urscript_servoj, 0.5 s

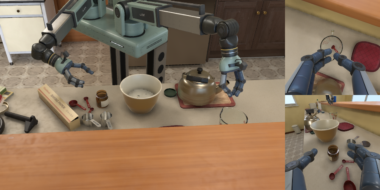R joints -25 83 168 68 -85 -5, 492 290 142, -35 86 -38, 93 38 0, 78, tips 0 -48 145, 12 47 147, -12 47 147. L joints 75 102 246 2 -81 78, 253 882 218, 12 34 -93, 89 -45 -5, 4, tips 0 11 145, 12 -10 146, -12 -10 147. Torso joints 693. Camera 1155 1197 895, -60 -51 -61, -65 76 1
servoj([-0.4424, 1.4542, 0.168, 1.1912, -1.4778, -0.0861]) # right
rq_move(98) # right
set_thumb([0.000, -0.048, 0.145]) # right
set_index([0.012, 0.047, 0.147]) # right
set_middle([-0.012, 0.047, 0.147]) # right
servoj([1.3013, 1.7886, 0.246, 0.0276, -1.4155, 1.3597]) # left
rq_move(248) # left
set_thumb([0.000, 0.011, 0.145]) # left
set_index([0.012, -0.010, 0.146]) # left
set_middle([-0.012, -0.010, 0.147]) # left
set_torso([0.693])

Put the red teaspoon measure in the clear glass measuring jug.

halt
